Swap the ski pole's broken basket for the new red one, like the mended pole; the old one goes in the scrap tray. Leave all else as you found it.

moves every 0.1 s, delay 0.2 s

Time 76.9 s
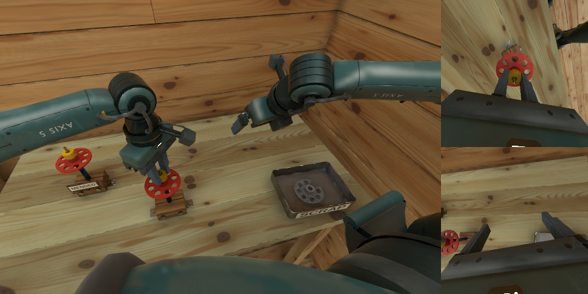C545 R522584352477583551591500541110e608535309 L465600321500600499450499413024e405545275 E475546

L498500500502557500500
L498500500501557500500
L499500500501553500500
L499500500501533500500
L499500500501513500500
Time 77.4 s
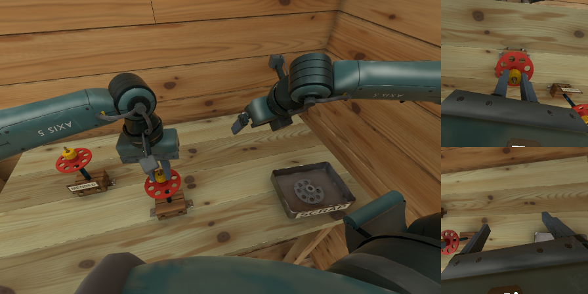C545 R522584352477583551591500541110e608535309 L465600321500600499400500499024e405543275 E475546

hold
hold
L499500500501500500512
hold
hold
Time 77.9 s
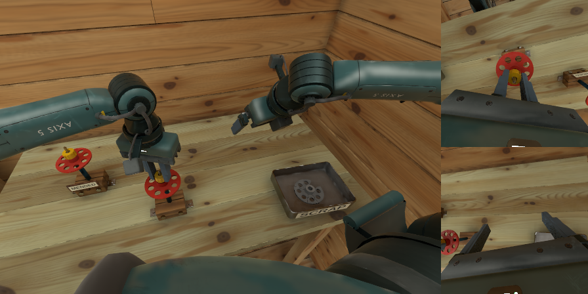C545 R522584352477583551591500541110e609535309 L465600321500600499402500519024e405543275 E475546

hold
L501500501500496500500
L501500501500477500500
L500500500500456500500
L500500500500446499500
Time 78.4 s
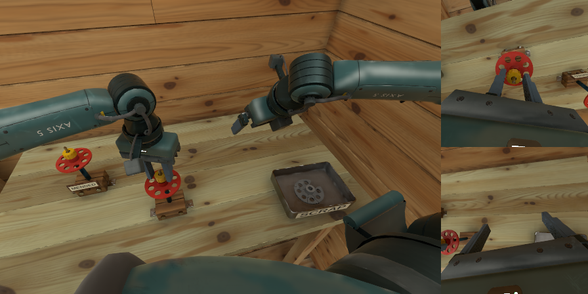C545 R522583352477583551591500541110e609535309 L465600321500600500401500513036e405543275 E475546

L500500500500444499500
L500500500500444500500
L500500500500444500500
L500500500500444499500
L500500500500445499500
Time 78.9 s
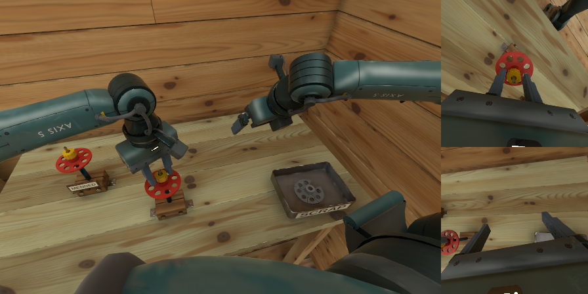C545 R522583352477583551591500541110e609535309 L465600321500600500435500424036e405544275 E475546

L500500500500444500500
L500500500500444500500
L500500500500444499500
L500500500499444499500
L500500499499445500500
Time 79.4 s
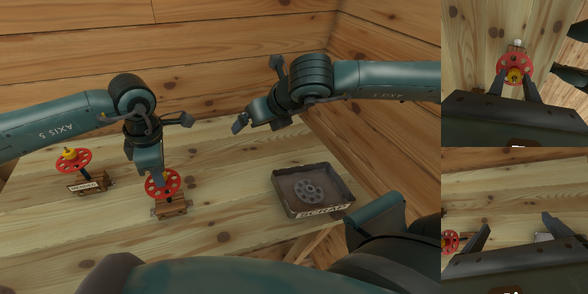C545 R522583352477583551591500541110e609535309 L465600321500600500533500405036e405545275 E475546

L500500500500444500500
L500500500500444500500
L500500500500444500500
L500500500500444500500
L500500500500444500500
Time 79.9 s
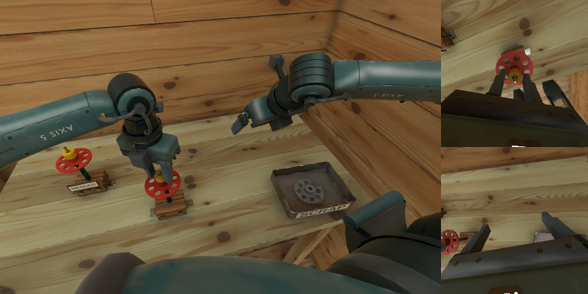C545 R522583352477583551591500541110e609535309 L465600321500600500598500480036e405547275 E475546

L500500500500444499500
L500500500500444499500
L500500500500444500500
L500500500499444500500
L500500500499445500500
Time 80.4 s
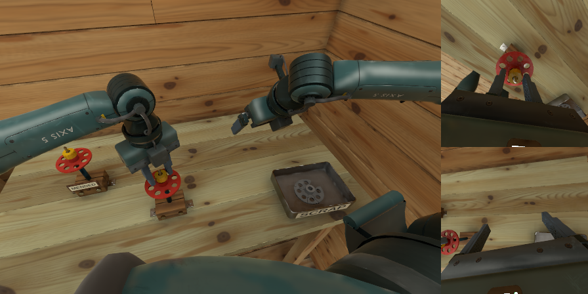C545 R522583352477583551591500541110e609535309 L465600321500600500567500574036e405549274 E475546

L500500500500448500500
L500500500500467500500
L500500500500488500500
hold
L500501500500500500464
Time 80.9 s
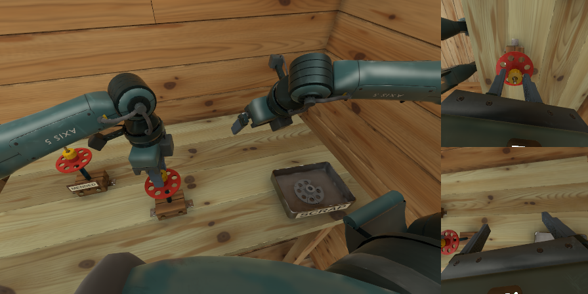C545 R522583352477583551591500541110e609535309 L465600321500600500493500600036e406551274 E475546

hold
hold
hold
L500500499500504500500
L500500499500524500500
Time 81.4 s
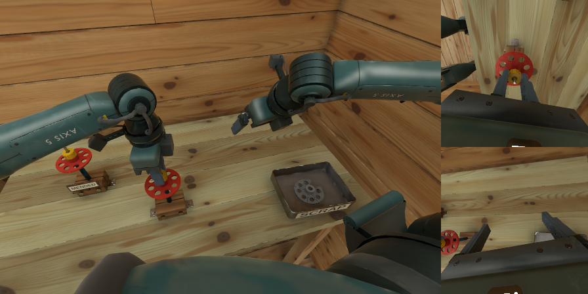C545 R522584352477583551591500541110e609535309 L465600321500600500492500600026e406551274 E475546

L500500499500544500500
L500500499500554500500
L500500499500557500500
L500500499500557501500
L500500499500556501500
